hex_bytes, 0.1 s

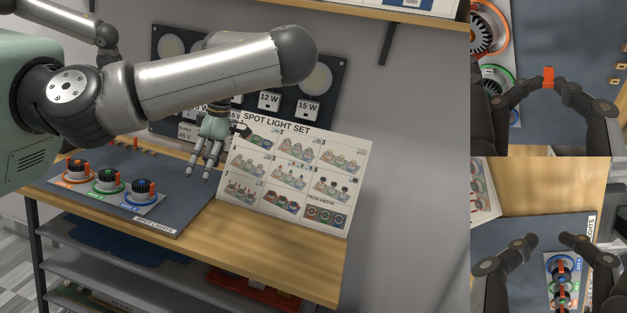R -4 442 897, 1 100 0, -35 0 -94, 23, tips 0 -21 145, 23 103 129, 0 19 146, -23 102 129. L -347 481 1128, 1 100 2, 36 -2 93, 8, tips 0 13 144, 23 -85 142, 0 -12 146, -23 -88 140. Base. Camera 626, 5 41 91, 99 -13 0

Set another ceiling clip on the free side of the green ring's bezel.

800800800800800800D0880080080080080080080080080080080080079F6F57F981380180DFFF800800800800800800800800800800800800800800800
